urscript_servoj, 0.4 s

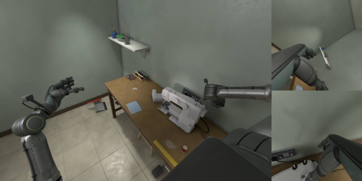R joints -32 87 108 35 -79 162, 331 -839 348, 39 -28 -88, -58 -81 0, 80, tips 18 -13 147, 19 119 149, 7 52 88, -12 47 79, -26 46 71. L joints 31 -11 109 33 -58 64, 699 -64 592, 20 -98 1, -98 -20 4, 114, tips 18 13 147, 25 -124 148, 5 -124 149, -15 -125 145, -33 -123 122. Torso joints 937. Head -34 38. Camera 126 -53 929, 65 -44 -62, -56 -83 0
servoj([-0.5522, 1.5248, 1.8815, 0.6050, -1.3744, 2.8261]) # right
rq_move(75) # right
set_thumb([0.018, -0.013, 0.147]) # right
set_index([0.019, 0.119, 0.149]) # right
set_middle([0.007, 0.052, 0.088]) # right
set_ring([-0.012, 0.047, 0.079]) # right
set_little([-0.026, 0.046, 0.071]) # right
servoj([0.5384, -0.1982, 1.9034, 0.5675, -1.0094, 1.1254]) # left
rq_move(0) # left
set_thumb([0.018, 0.013, 0.147]) # left
set_index([0.025, -0.124, 0.148]) # left
set_middle([0.005, -0.124, 0.149]) # left
set_ring([-0.015, -0.125, 0.145]) # left
set_little([-0.033, -0.123, 0.122]) # left
set_torso([0.937])
set_head([-0.5938, 0.6627])

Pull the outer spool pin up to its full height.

servoj([-0.5087, 1.4777, 1.8586, 0.5809, -1.3978, 2.7777]) # right
rq_move(116) # right
set_thumb([0.018, 0.002, 0.148]) # right
set_index([0.018, 0.109, 0.149]) # right
set_ring([-0.012, 0.048, 0.079]) # right
set_little([-0.025, 0.046, 0.071]) # right
